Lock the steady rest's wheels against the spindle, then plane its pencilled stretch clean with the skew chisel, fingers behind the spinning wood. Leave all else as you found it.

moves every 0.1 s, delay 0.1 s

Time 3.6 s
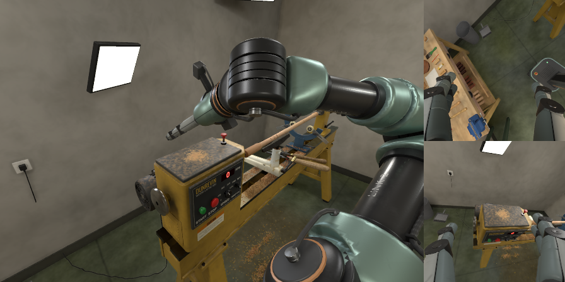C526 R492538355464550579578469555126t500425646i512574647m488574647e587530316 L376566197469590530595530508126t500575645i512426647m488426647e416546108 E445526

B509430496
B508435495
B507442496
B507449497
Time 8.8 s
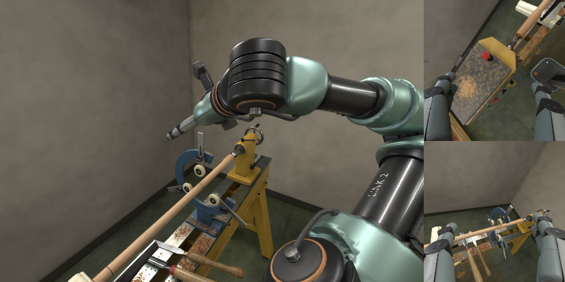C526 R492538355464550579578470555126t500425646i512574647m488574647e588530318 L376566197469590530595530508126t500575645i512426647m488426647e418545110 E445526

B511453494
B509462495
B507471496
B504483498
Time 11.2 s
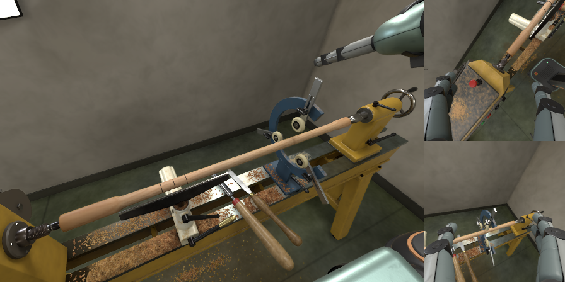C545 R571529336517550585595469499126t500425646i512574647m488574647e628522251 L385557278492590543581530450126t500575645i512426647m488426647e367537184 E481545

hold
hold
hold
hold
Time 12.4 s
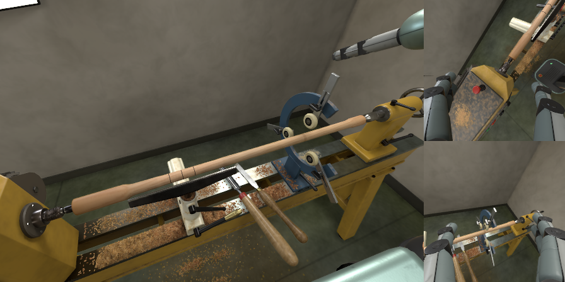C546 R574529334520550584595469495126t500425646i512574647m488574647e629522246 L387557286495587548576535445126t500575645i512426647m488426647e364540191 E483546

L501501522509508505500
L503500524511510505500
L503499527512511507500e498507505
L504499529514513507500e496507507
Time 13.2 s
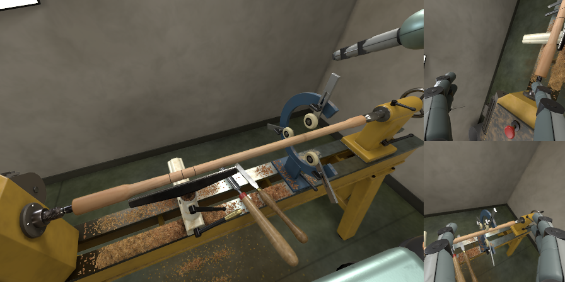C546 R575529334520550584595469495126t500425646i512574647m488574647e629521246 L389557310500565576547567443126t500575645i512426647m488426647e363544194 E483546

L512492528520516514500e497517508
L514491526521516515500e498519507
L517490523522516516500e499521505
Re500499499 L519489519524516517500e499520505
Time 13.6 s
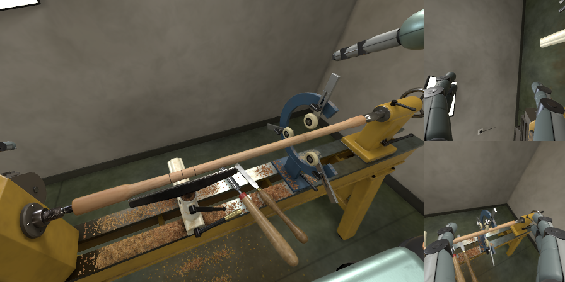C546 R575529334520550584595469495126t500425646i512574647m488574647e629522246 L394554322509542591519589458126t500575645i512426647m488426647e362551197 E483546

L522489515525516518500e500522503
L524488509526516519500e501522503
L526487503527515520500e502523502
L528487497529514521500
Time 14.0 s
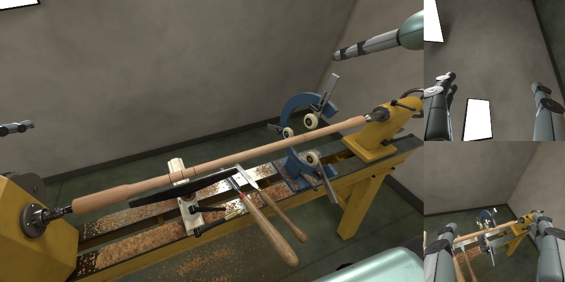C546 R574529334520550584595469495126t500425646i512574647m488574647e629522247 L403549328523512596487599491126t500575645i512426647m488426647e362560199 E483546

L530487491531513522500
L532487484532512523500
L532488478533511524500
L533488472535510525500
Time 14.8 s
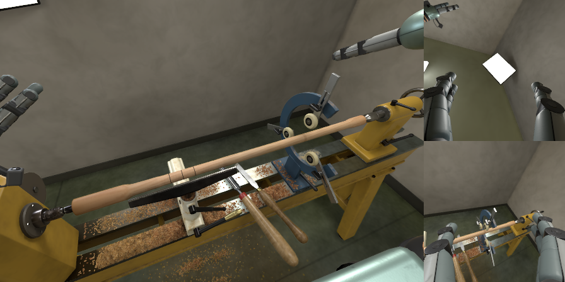C546 R575529334520550584595469495126t500425646i512574647m488574647e629521246 L430539310564461566443533575126t500575645i512426647m488426647e365576198 E483546

L528508465534507529500
L525514467533507530500
L521519471531506531500
L516522476528506530500
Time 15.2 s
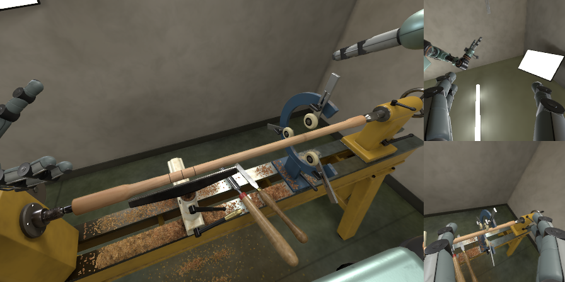C546 R575529334520550584595469495126t500425646i512574647m488574647e629521246 L443545294588469538453462580126t500575645i512426647m488426647e367580199 E483546

L513526480526506529500
L508530484524506528500
L504532487523506528500
L499532490520506527500
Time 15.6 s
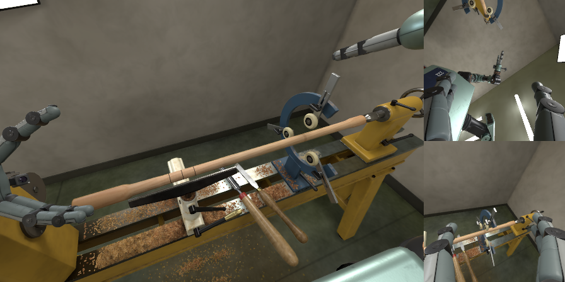C546 R575529334520550584595469495126t500425646i512574647m488574647e629521246 L447556288597492525478427565126t500575645i512426647m488426647e367582200 E483546

L496533493518505527500
L492532496516505525500
L489529497514505523500
L487528499512505522500
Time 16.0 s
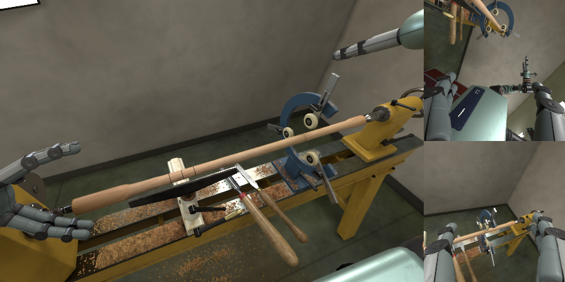C546 R575529334520550584595469495126t500425646i512574647m488574647e629521246 L444570286596523519512411544126t500575645i512426647m488426647e367582202 E483546

L486525500510504521500
L486522501509503519500
L485519500508503517500
L486517500506503515500
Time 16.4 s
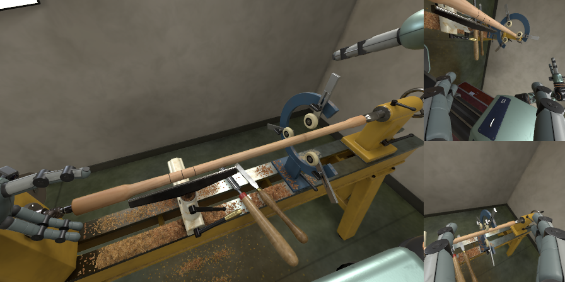C546 R575529334520550584595469495126t500425646i512574647m488574647e629521246 L438581286587546519540413529126t500575645i512426647m488426647e367583204 E483546

L486514501505502513500
L488511501504502511500
L490508500503501509500
L493506500502501507500
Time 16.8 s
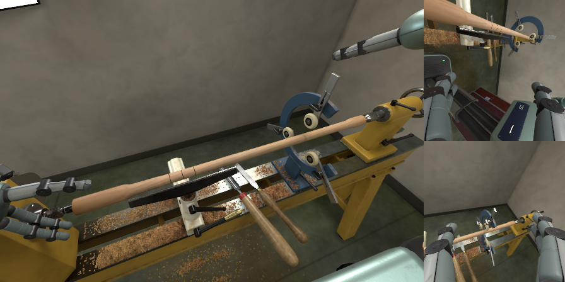C546 R575529334520550584595469495126t500425646i512574647m488574647e629521246 L432588287578559520556420522126t500575645i512426647m488426647e367582205 E483546

L495504499501501504500
L498501499501501502500
L499500499
hold
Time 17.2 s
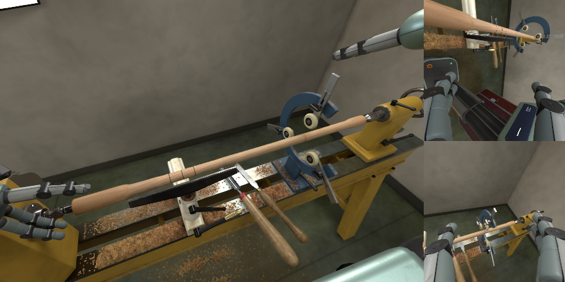C546 R575529334520550584595469495126t500425646i512574647m488574647e629521246 L430589287575563520560423520126t500575645i512426647m488426647e367582205 E483546

hold
hold
hold
L501499498
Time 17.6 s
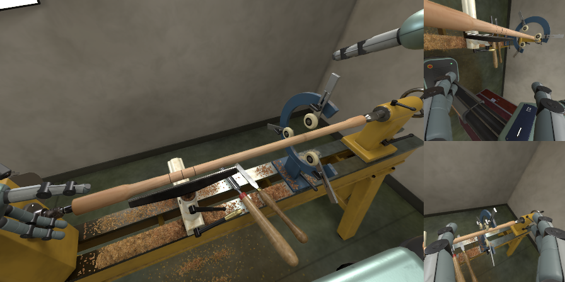C546 R575529334520550584595469495126t500425646i512574647m488574647e629521246 L430589288575563520560422520126t500575645i512426647m488426647e367583205 E483546

L501498497
hold
L501499498
hold
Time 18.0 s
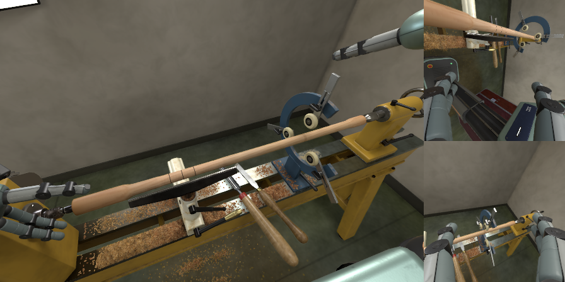C546 R575529334520550584595469495126t500425646i512574647m488574647e629521246 L430589287575563520560423520126t500575645i512426647m488426647e366581204 E483546

hold
hold
R501499499500500501500
R501498501501501504500
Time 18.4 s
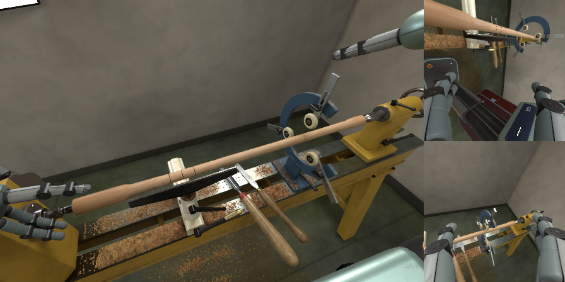C546 R575529334520550584595469495126t500425646i512574647m488574647e629521246 L431589287575563520560422520126t500575645i512426647m488426647e366581204 E483546

R501497503501503507500
R501497505502504510500
R501496506502505513500
R501496509502506517500
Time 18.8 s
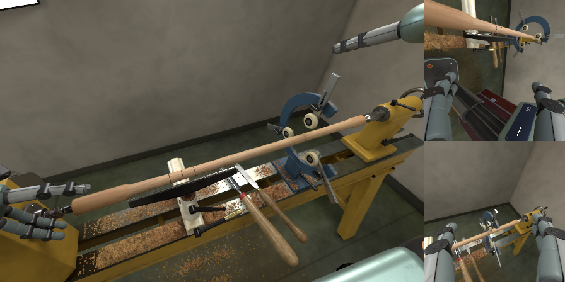C546 R575528336518550584598480491126t500425646i512574647m488574647e629522248 L431589287575563520560422520126t500575645i512426647m488426647e366581205 E483546

R502496512502508520500
R503497513502509523500
R503497515502510526500
R504499517502512529500
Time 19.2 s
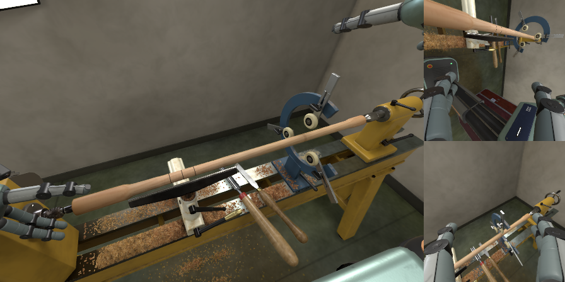C546 R575527342512553584597511479126t500425646i512574647m488574647e631527254 L431589287575563520560422520126t500575645i512426647m488426647e366581205 E483546

R505501519500513530500
R504503521499514533500
R504505522498516535500
R503508523496517536500
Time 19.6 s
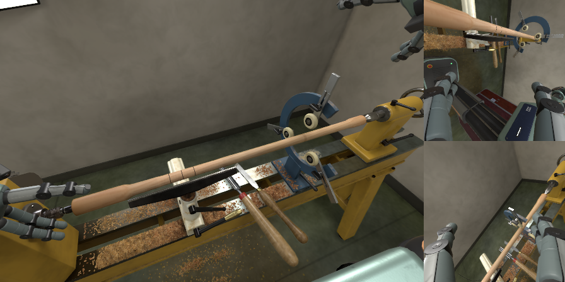C546 R577528351502557582573556459126t500425646i512574647m488574647e631542271 L431589287575563520560422520126t500575645i512426647m488426647e366581204 E483546

R503512524494518536500e493523525
R501516525493520537500e491527528
R500520525491521538500e487530531
R498524526488521538500e484532531
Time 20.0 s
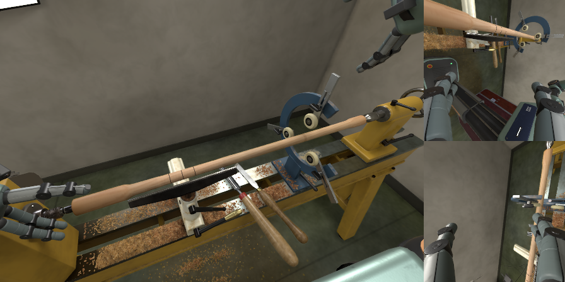C546 R577534361493563577529576441126t500425646i512574647m488574647e628549279 L431589287575563520560422520126t500575645i512426647m488426647e366581204 E483546

R496527526487521536500e482531530
R493530524485522534500e479531528
R490532522483523533500
R487534520482523531500
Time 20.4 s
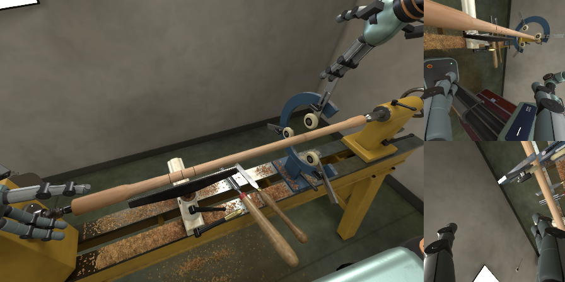C546 R574546372480571568471562427126t500425646i512574647m488574647e621562291 L431589287575563520560423520126t500575645i512426647m488426647e366581204 E483546

R484537519481523530500
R481538516480522527500
R479538514479521525500
R478537511479520523500
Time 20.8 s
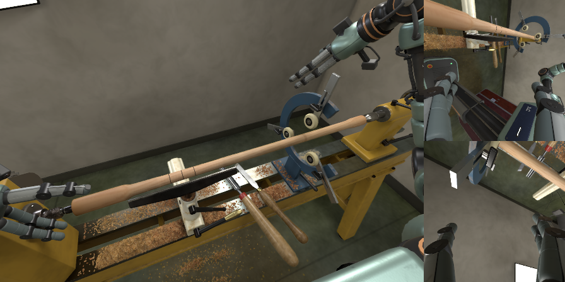C546 R567562380469578554430520432126t500425646i512574647m488574647e611575300 L431589287575563520560423520126t500575645i512426647m488426647e366581204 E483546

R477535508479518520500
R476533506479517517500
R476531504480516515500
R477528502482514512500
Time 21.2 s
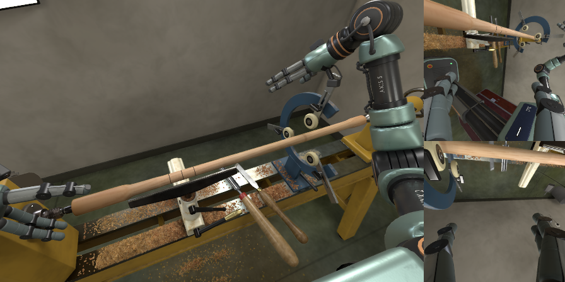C546 R557577383458582539414479453126t500425646i512574647m488574647e600584306 L431589287575563520560423520126t500575645i512426647m488426647e366581204 E483546

R479526500483513510500
R481522499485511509500
R483518498488509507500
R486514497490507505500
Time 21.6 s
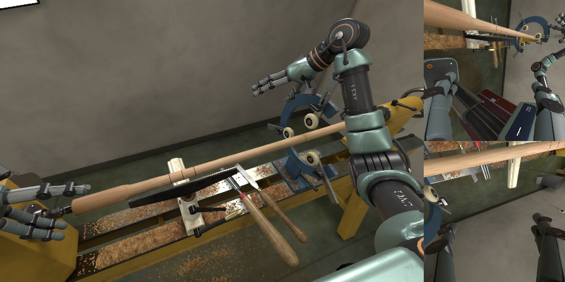C546 R548588384452583528413458476126t500425646i512574647m488574647e591590308 L431589287575563520560423520126t500575645i512426647m488426647e366581204 E483546

R490510497492505503500
R493507498494503502500
R496503499497502502500
R499500499
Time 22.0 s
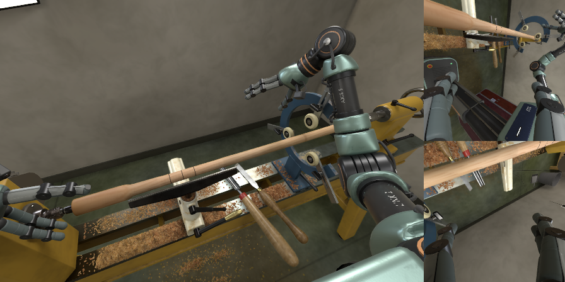C546 R544592383450584522413452486126t500425646i512574647m488574647e586593309 L431589287575563520560422520126t500575645i512426647m488426647e366581204 E483546

hold
hold
hold
hold
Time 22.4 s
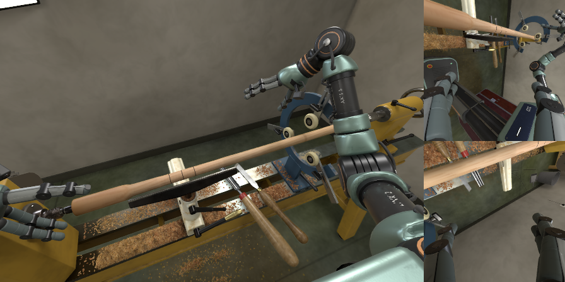C546 R544592383450584522414452487126t500425646i512574647m488574647e586593309 L431589287575563520560422520126t500575645i512426647m488426647e366581204 E483546

hold
R501498498
R501498497
hold
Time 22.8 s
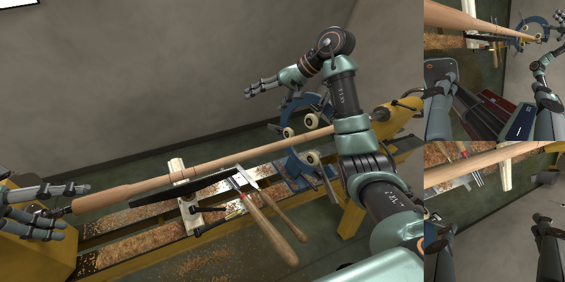C546 R544592383450584522414452487126t500425646i512574647m488574647e587593309 L431589287575563520560422520126t500575645i512426647m488426647e366581204 E483546

hold
hold
R502506504501500497500
R504515509501500494500
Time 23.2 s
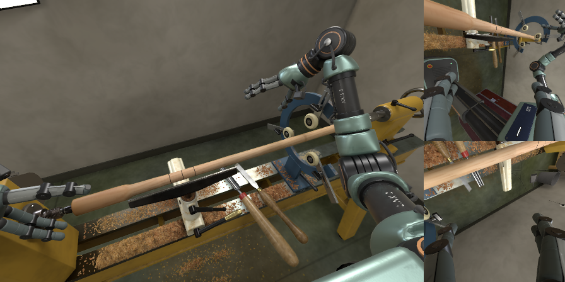C546 R544592383450584522413452487126t500425646i512574647m488574647e587593309 L431589287575563520560422520126t500575645i512426647m488426647e366581204 E483546

R507523515501500493500
R510529521500500492500
R512533524499500491500
R512534523499499490500
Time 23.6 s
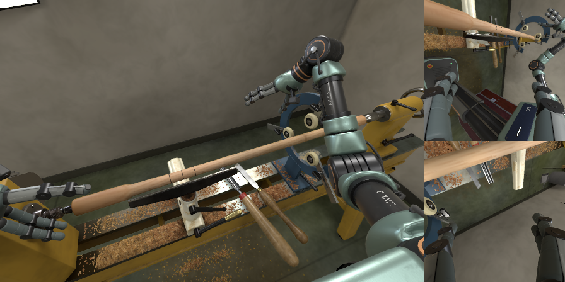C546 R547603391459588522409461486126t500425646i512574647m488574647e582594310 L431589287575563520560422520126t500575645i512426647m488426647e366581204 E483546

R514540522498499490500
R516544520498499490500
R516547515498500491500
R514543510498500492500
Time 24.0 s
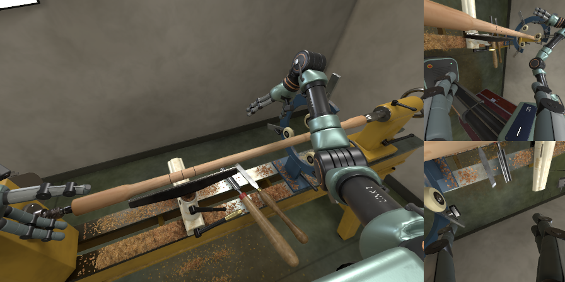C546 R554620400471594518405473486126t500425646i512574647m488574647e574593314 L431589287575563520560422520126t500575645i512426647m488426647e366580204 E483546

R511537504496500493500
R507529500496499493500
R504523496496500494500
R504519493496500495500
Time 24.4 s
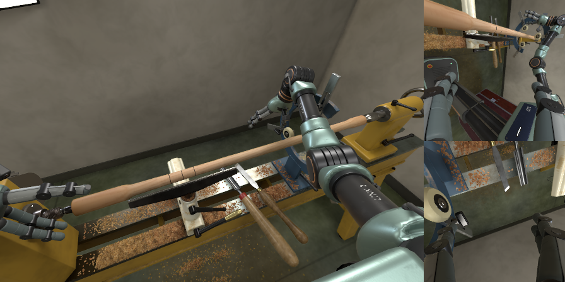C546 R558635401480597513403482486126t500425646i512574647m488574647e570593315 L431589287575563520560423520126t500575645i512426647m488426647e366580203 E483546

R505510489496501497500
R506500486496501498500
R508496482496502499500
R509494481496503499500
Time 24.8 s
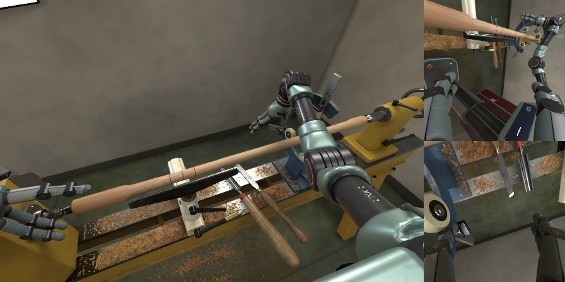C546 R559638397484598508402486487126t500425646i512574647m488574647e570594314 L431589287575563520560422520126t500575645i512426647m488426647e367580203 E483546

R509494481496503500500
R507494484497503500500
R505497489t500498499
hold
